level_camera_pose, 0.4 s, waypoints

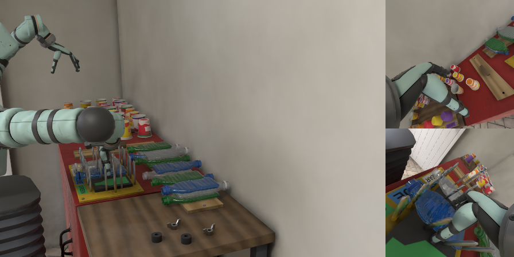R -305 476 1307, 0 100 0, -36 0 93, 55, tips 13 -8 104, 13 84 106, 5 37 59. L -515 165 1628, 0 100 0, -84 0 -54, 81, tips 13 10 103, 18 -89 104, 3 -90 105. Base. Camera 506, 0 25 97, 100 2 0
R424619577500600500464500593055t500500500i500500500m500500500 L371541657500600500416500446081t500500500i500500500m500500500 B500500500

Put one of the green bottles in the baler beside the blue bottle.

R428587575504600500444503582055t500501501i500502500m500500502
